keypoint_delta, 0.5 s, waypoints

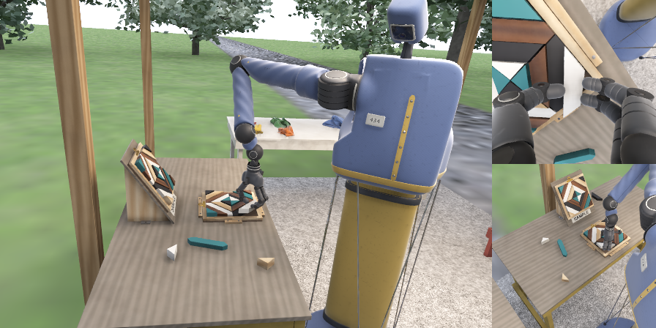R 69 759 1465, 0 100 0, 80 0 -60, 25, tips 0 -26 159, 15 22 160, -15 22 161. Base. Camera 1659, 2 35 94, 100 -6 0

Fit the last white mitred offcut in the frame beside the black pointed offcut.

R498503500514501489491500507t500509495i500493497m500492496 B500500500
